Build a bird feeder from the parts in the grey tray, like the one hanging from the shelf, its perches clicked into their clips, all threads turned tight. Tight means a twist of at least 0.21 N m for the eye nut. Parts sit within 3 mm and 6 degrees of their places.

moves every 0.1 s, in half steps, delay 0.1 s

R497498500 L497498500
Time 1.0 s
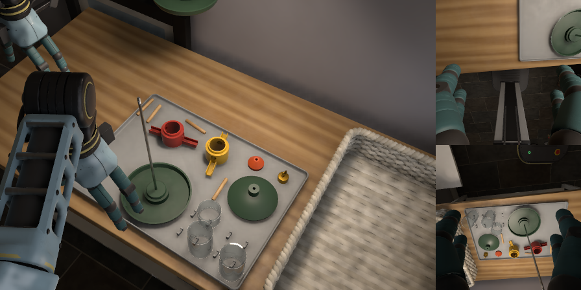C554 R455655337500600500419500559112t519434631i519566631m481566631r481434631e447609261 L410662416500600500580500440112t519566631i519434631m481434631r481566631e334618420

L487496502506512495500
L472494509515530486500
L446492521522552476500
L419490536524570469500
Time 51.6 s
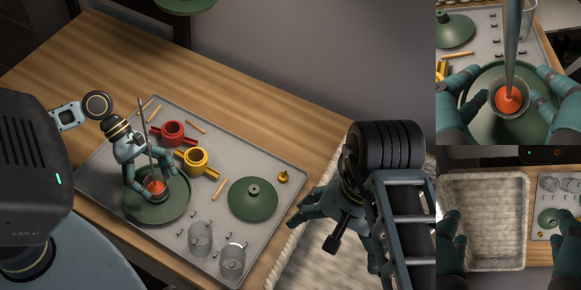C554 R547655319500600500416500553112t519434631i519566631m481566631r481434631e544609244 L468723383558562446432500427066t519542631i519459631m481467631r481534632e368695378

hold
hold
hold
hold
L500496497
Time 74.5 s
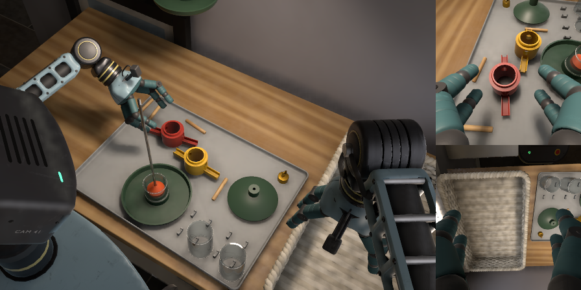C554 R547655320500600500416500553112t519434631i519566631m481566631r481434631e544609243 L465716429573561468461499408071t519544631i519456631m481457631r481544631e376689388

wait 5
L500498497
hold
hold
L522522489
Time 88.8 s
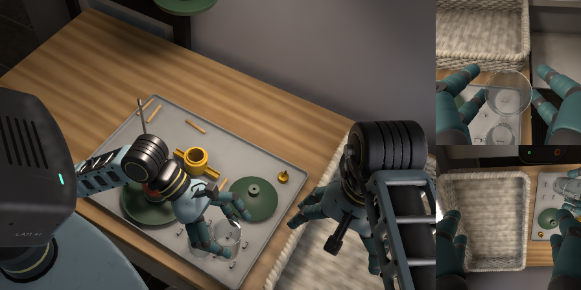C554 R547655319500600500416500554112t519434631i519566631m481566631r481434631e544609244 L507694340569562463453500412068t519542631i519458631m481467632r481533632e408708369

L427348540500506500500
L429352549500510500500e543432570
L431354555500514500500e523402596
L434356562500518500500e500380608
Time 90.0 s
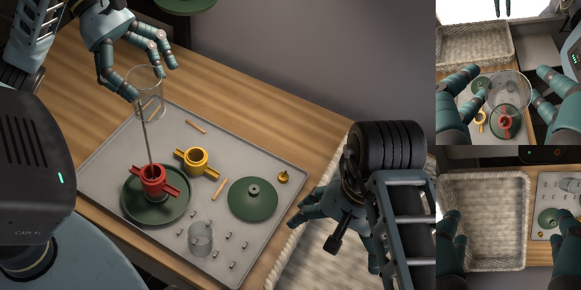C554 R547655320500600500416500554112t519434631i519566631m481566631r481434631e545609243 L472628376559562448434500425067t519542631i519458631m481467632r481533632e402660404

L470524540499504498500
L486578518
L495622506
L498652501
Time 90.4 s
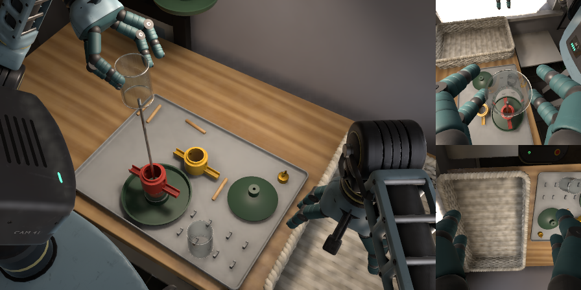C554 R547655320500600500416500553112t519434631i519566631m481566631r481434631e544609243 L467634383558561446432500426067t519542631i519458631m481467632r481533632e392660404

L497664500
L496668498
L496668498
L496664498
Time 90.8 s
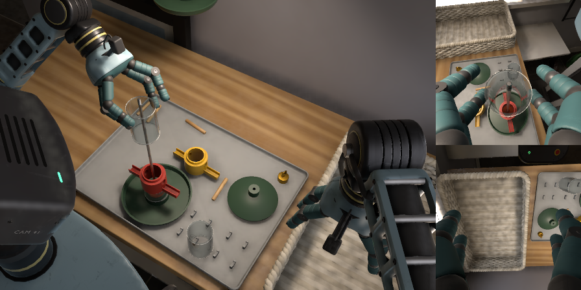C554 R547655320500600500416500553112t519434631i519566631m481566631r481434631e545609243 L467662383559561446432500426067t519542631i519458631m481467632r481533632e380676397

L499656498
L498630497
L496600498
L496558498
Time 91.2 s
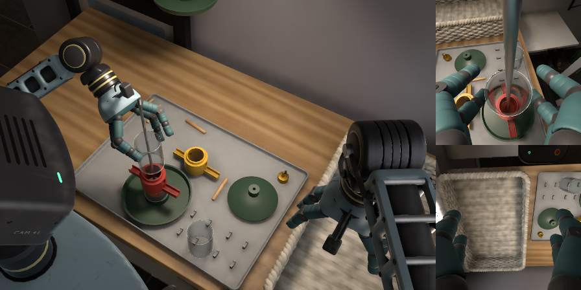C554 R547655320500600500416500554112t519434631i519566631m481566631r481434631e545609243 L467687383558561446432500427067t519542631i519458631m481467632r481533632e371686388

L499526498
L499506498503500500500
hold
hold
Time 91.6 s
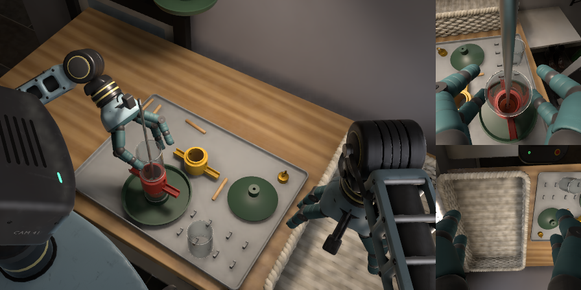C554 R547655320500600500416500553112t519434631i519566631m481566631r481434631e544609244 L467693383558561446432500427067t519542631i519458631m481467632r481533632e369687386

hold
hold
L499498498
L500498497
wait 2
L499498498
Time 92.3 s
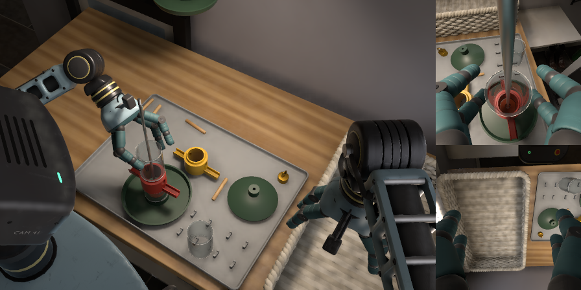C554 R547655320500600500416500554112t519434631i519566631m481566631r481434631e544609244 L467693383558562447432500426067t519542631i519458631m481467632r481533632e369687386

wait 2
L497500500
L498506501
L498510501
L499512498
L499510498
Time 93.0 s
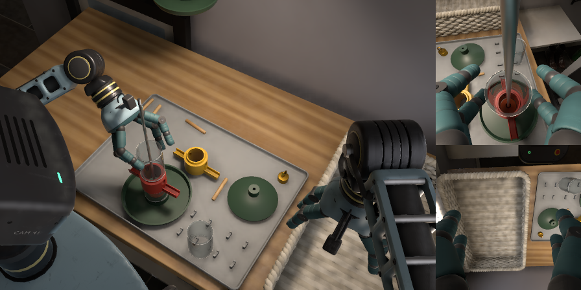C554 R547655320500600500416500554112t519434631i519566631m481566631r481434631e544609244 L467694383558562447432500427067t519542631i519458631m481467632r481533632e369687386

L499510498
L499508498
L499506498
L499506498
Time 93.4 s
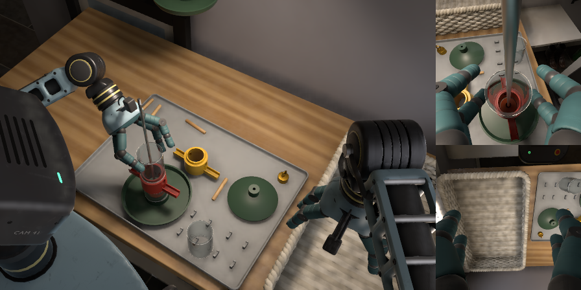C554 R547655320500600500416500554112t519434631i519566631m481566631r481434631e544609244 L467696383558562447432500426067t519542631i519458631m481467632r481533632e369688385

hold
hold
hold
Lm500511499r500489499
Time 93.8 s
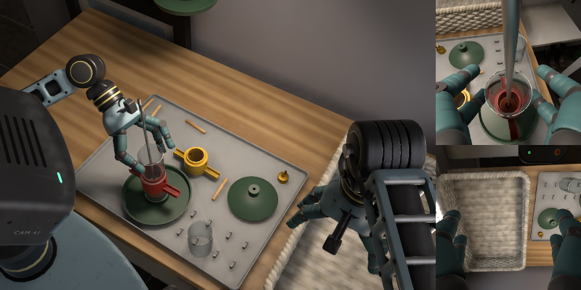C554 R547655320500600500416500554112t519434631i519566631m481566631r481434631e544609244 L467696383558562447432500426067t519542631i519458631m481467632r481533632e369688385

L497500500m500504500r500496500
Lt500501500i500499500m500499500r500501500
Lm500498500r500502500
Lt500499500i500501500
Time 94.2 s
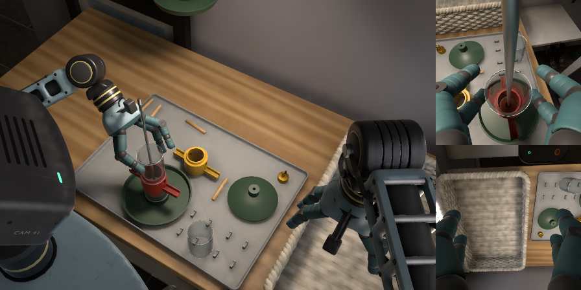C554 R547655320500600500416500554112t519434631i519566631m481566631r481434631e544609244 L467697383558562447432500427068t519542631i519458631m481465633r481535632e369688385

hold
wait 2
L479478519t500503500i500497500m500497500r500503500
L460458540500498500500
L459450569499494498500i500498500m500494499r500506499
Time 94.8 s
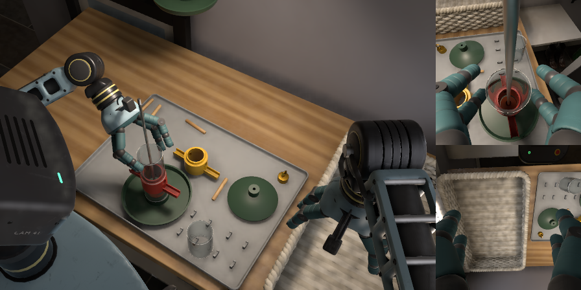C554 R547655320500600500416500554112t519434631i519566631m481566631r481434631e544609244 L466695385558562447432500426068t519542631i519458631m481464632r481537632e368688385

L473458586496490498500m500493499r500507499
L503484603496488495500
L532514611496492495500
L554554594500502500500
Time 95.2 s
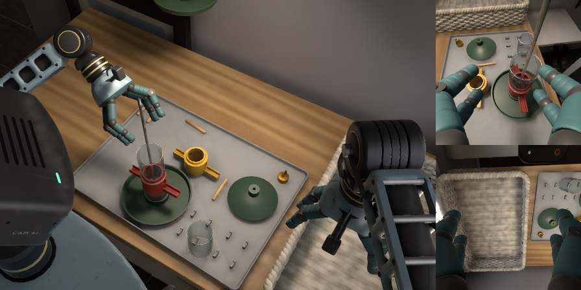C554 R547655320500600500416500553112t519434631i519566631m481566631r481434631e545609244 L462689400562559449436500423071t519544631i519456631m481457632r481543631e368684388

L566586568504510505500
L572610535505504506500
L574618514505494504500
L564602494504488502500
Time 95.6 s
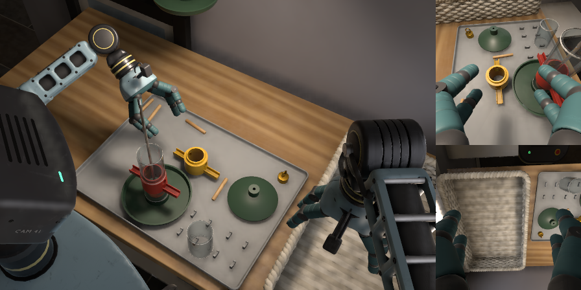C554 R547655320500600500416500554112t519434631i519566631m481566631r481434631e544609243 L474704412559560447434499425071t519544631i519456631m481456631r481544631e383686392

L552578486504488502500
L532546486
L516522491
hold
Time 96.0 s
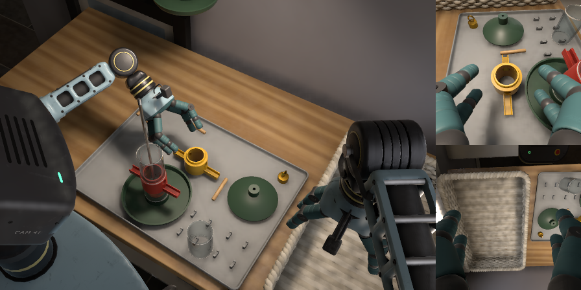C554 R547655319500600500416500553112t519434631i519566631m481566631r481434631e544609243 L482716411562561451438499421071t519544631i519456631m481456631r481544631e389691390

hold
hold
L516524485
L535546473
L546558465
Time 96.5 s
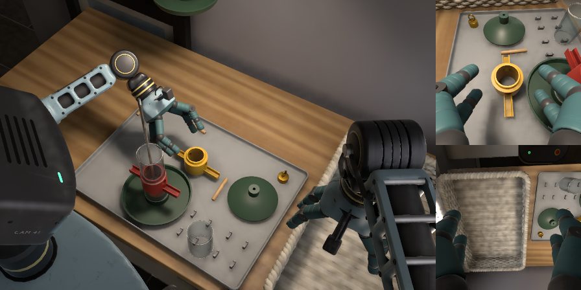C554 R547655320500600500416500554112t519434631i519566631m481566631r481434631e544609243 L483717410562562452439500421071t519544631i519456631m481456631r481544631e389692389

L543554467
L527534477
L512516489502498499500
hold
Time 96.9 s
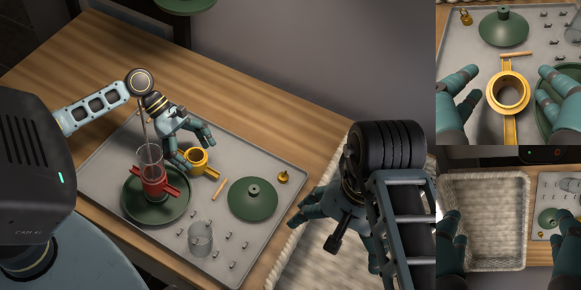C554 R547655320500600500416500554112t519434631i519566631m481566631r481434631e544609243 L490727405562562451438499421071t519544631i519456631m481456631r481544631e394695387

L499500498
hold
hold
Lm500516499r500484499
Lm500512501r500488501
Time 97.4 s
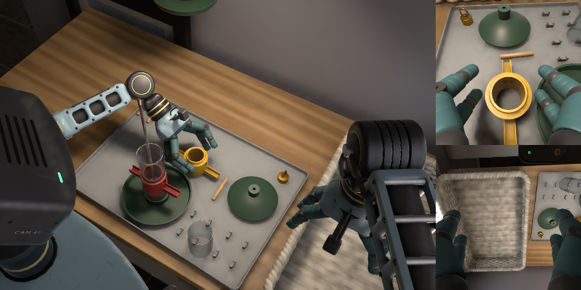C554 R547655320500600500416500553112t519434631i519566631m481566631r481434631e544609243 L491727404562562452439500421071t519544631i519456631m481456631r481544631e394696386

Lm500516499r500484499
Lm500516498r500484498
Lm500517497
Lm500516498r500484498
hold
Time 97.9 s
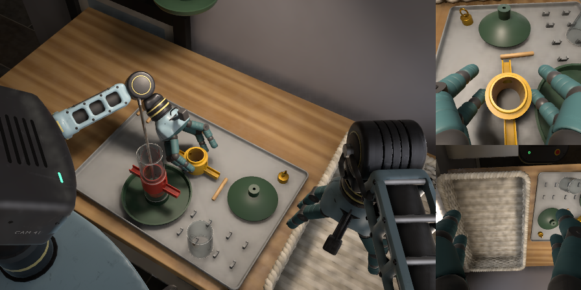C554 R547655320500600500416500554112t519434631i519566631m481566631r481434631e544609243 L491727404562562452439500421071t519544631i519456631m481465632r481536632e394696386

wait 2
L499462498
L499422498
L501376502500502500500
L501350502500504500500
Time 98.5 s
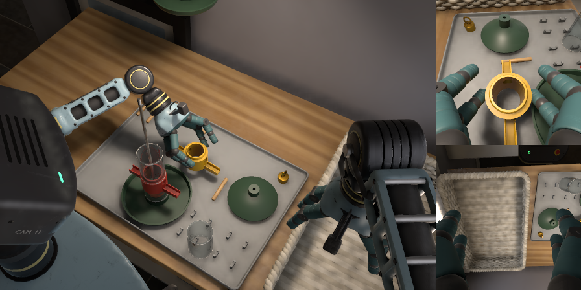C554 R547655320500600500416500554112t519434631i519566631m481566631r481434631e544609243 L491720404562562452439500421071t519544631i519456631m481465632r481536632e394694387

L501336502500506500500
L499332498
L497330492499504498500e526438541
L492330486e523434537
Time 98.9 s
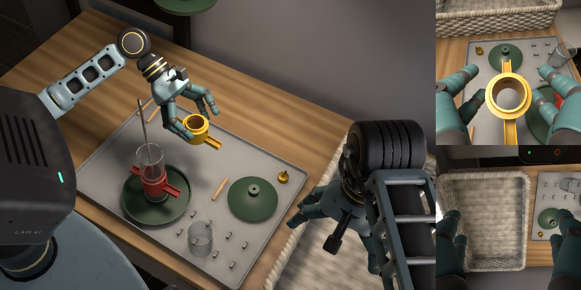C554 R547655320500600500416500554112t519434631i519566631m481566631r481434631e544609243 L491692405561562451437500422071t519544631i519456631m481465632r481536632e396687394

L485332481499500498500
L479334473
L471338462500496500500
L462342453500496500500
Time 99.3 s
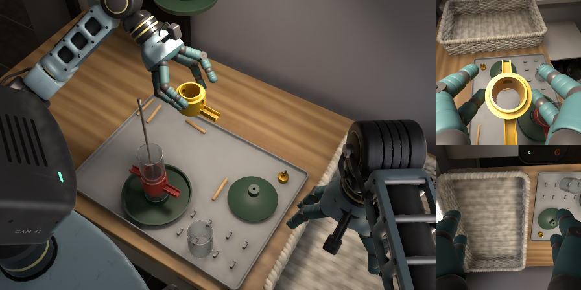C554 R547655320500600500416500553112t519434631i519566631m481566631r481434631e545609243 L489663401561562451437500422071t519544631i519456631m481465632r481536632e400675400

L445352444499496498500
L429366436499496498500
L415398431
L412430434
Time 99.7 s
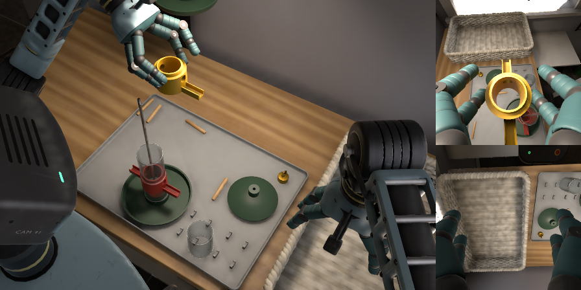C554 R547655319500600500416500553112t519434631i519566631m481566631r481434631e545609243 L480638392563562453440500420071t519544631i519456631m481465632r481536632e400665403

L424472447
L448508464
L471560482
L488602491
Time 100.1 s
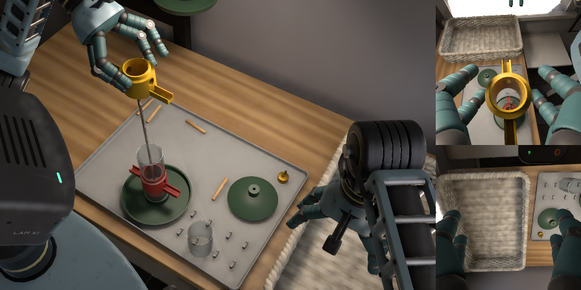C554 R547655319500600500416500554112t519434631i519566631m481566631r481434631e545609243 L468634383564562453440501420071t519544631i519456631m481465632r481536632e394663404

L496638498
L496654498
L496660498
L496654498
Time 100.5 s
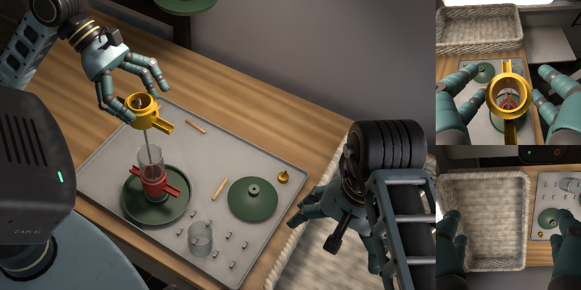C554 R547655320500600500416500553112t519434631i519566631m481566631r481434631e545609243 L468657383563561452440500420071t519544631i519456631m481465632r481536632e384677398

L498628497
L498598497
L499558498
hold
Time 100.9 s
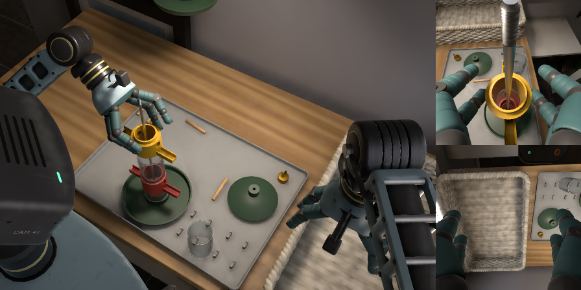C554 R547655320500600500416500553112t519434631i519566631m481566631r481434631e545609243 L468678383563561452440500420071t519544631i519456631m481465632r481536632e374687388

hold
hold
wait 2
L498502497500498500500
L498506497
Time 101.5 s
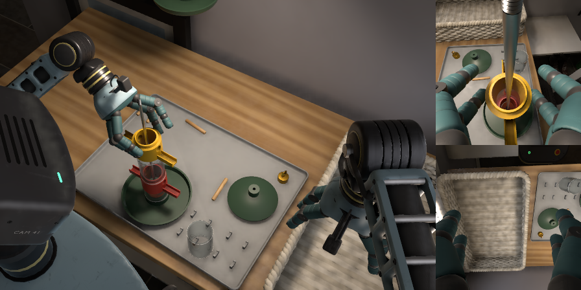C554 R547655320500600500416500553112t519434631i519566631m481566631r481434631e545609244 L468680383563561452440500420071t519544631i519456631m481465632r481536632e373688387

L499510498500498500500
L499512498
L499512498
L499510498
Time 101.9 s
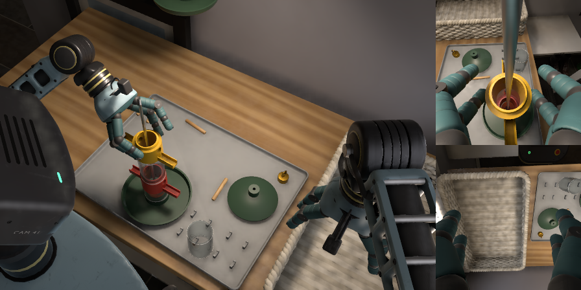C554 R547655320500600500416500553112t519434631i519566631m481566631r481434631e545609244 L468682383563561453441500420071t519544631i519456631m481465632r481536632e372689386

L499506498
L497506500
hold
L497504500
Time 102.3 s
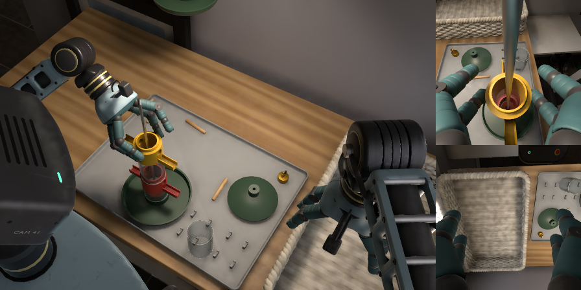C554 R547655320500600500416500554112t519434631i519566631m481566631r481434631e545609244 L468684383563561453441500420071t519544631i519456631m481465632r481536632e372689386

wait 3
Lm500508499r500492499
Lm500499500r500500501
Lt500501500i500499500m500498500r500502500
Lt500499500i500501500
hold
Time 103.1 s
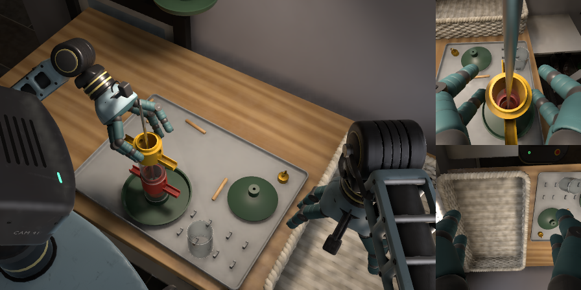C554 R547655320500600500416500554112t519434631i519566631m481566631r481434631e545609244 L468684383563561453441500420072t519544631i519456631m481463632r481538632e371689385

hold
L474476515
L445450534
L417424553500498500500
L400410561501498502500m500494499r500505499
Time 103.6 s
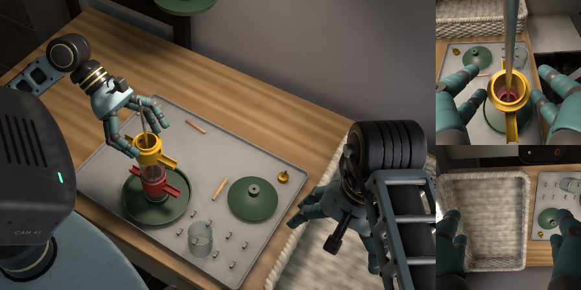C554 R547655320500600500416500553112t519434631i519566631m481566631r481434631e545609244 L464681385564561453441500419070t519543631i519457631m481463632r481538632e369688386

L398412545
L409424519502502503500
L433448471505506506500m500498500e472478496
L461474426506510508500
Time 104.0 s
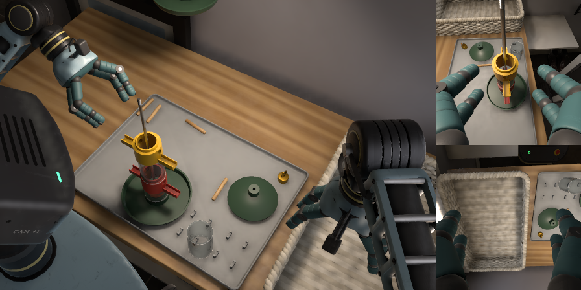C554 R547655320500600500416500553112t519434631i519566631m481566631r481434631e545609243 L448666394564562454442500419070t519543631i519457631m481458631r481542631e362680387

L498500386506516508500
L534518363502520506500
L566532359500524503500
L588540365497524500500
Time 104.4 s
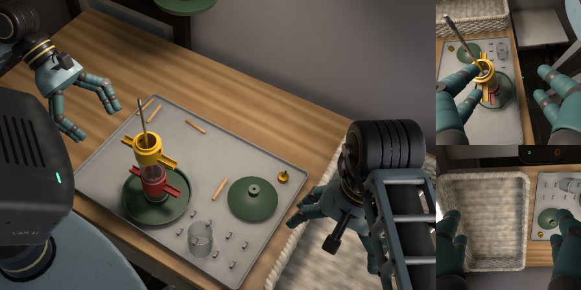C554 R547655319500600500416500554112t519434631i519566631m481566631r481434631e544609244 L445665378558567453436501423070t519543631i519457631m481457631r481543631e360679386

L601548375496522498500e597536529
L610554384496516495500e610546519
L612570400496506495500e598554500
L608588418495492494500e571556481
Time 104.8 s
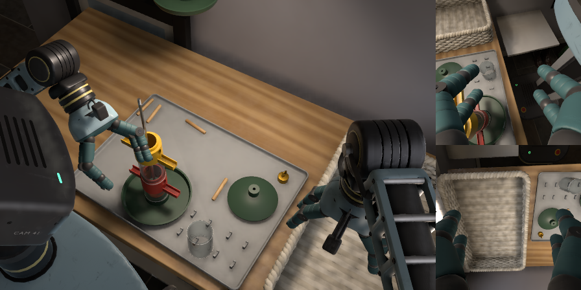C554 R547655320500600500416500554112t519434631i519566631m481566631r481434631e544609244 L462673357551566445427499432070t519543631i519457631m481457631r481543631e375684391

L592608450495472494500e523558460
L570622480498454494500
L547628509498442494500
L528622524499436496500
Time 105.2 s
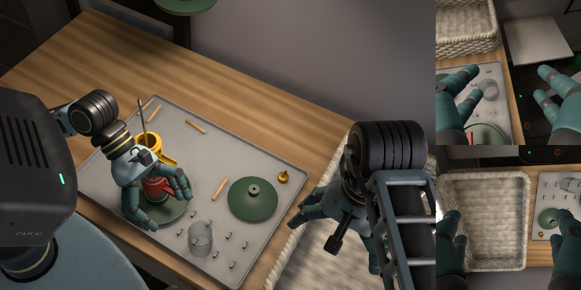C554 R547655319500600500416500553112t519434631i519566631m481566631r481434631e544609244 L480690347559563449435499424070t519543631i519457631m481457631r481543631e382694386

L515602529500442497500
L507576522502454499500
L502544513502470499500
L499522506
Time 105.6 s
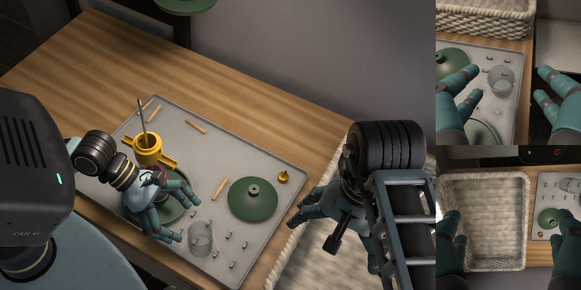C554 R547655319500600500416500554112t519434631i519566631m481566631r481434631e544609244 L484708352573562471463499407070t519543631i519457631m481457631r481543631e372699376

L498506501
hold
hold
L521522494t500499500i500502500r500499500
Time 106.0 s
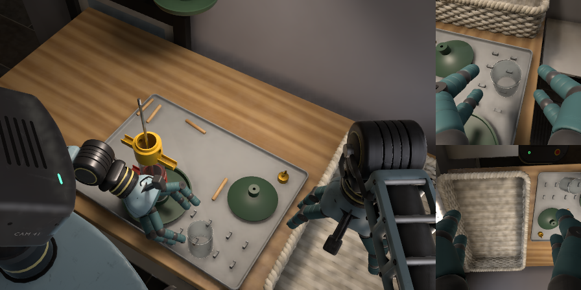C554 R547655319500600500416500554112t519434631i519566631m481566631r481434631e544609244 L484711353575562476470500405070t519543631i519457631m481457631r481543631e371700374

L544544489t500495500i500507500m500506500r500493500
L558556486t500499500i500501500m500501500r500499500
L555554486
L536536491502500499500
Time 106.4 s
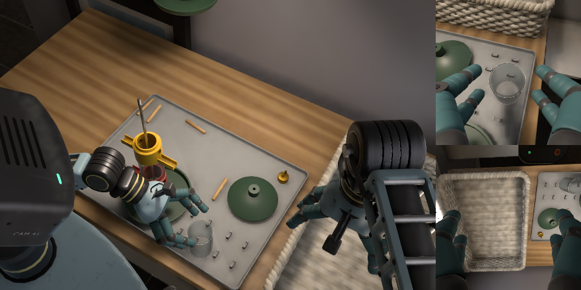C554 R547655319500600500416500553112t519434631i519566631m481566631r481434631e544609244 L490717351575562476470500405063t519540631i519461631m481460631r481539631e376704371

hold
hold
L499500498
hold
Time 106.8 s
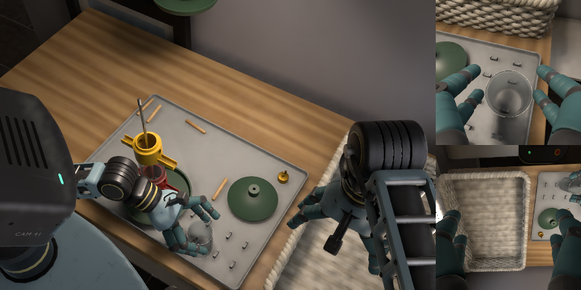C554 R547655319500600500416500554112t519434631i519566631m481566631r481434631e544609244 L495721350575562476470500405067t519542631i519459631m481459631r481541631e380706370

hold
Lm500514500r500487500
Lm500511501r500490501
Lm500515499r500486499
Lm500515498r500486498
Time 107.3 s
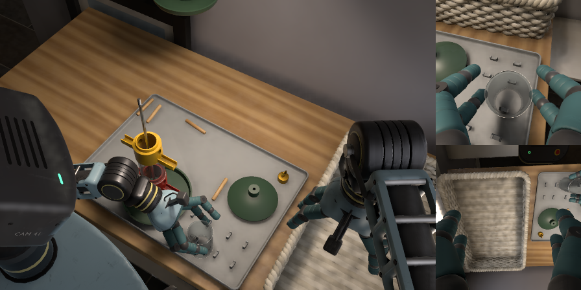C554 R547655319500600500416500554112t519434631i519566631m481566631r481434631e544609244 L495721350575562476470500405067t519542631i519459631m481466632r481535631e380706370

Lm500515497r500485497
Lm500515498r500485498
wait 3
L497464500
L498426501
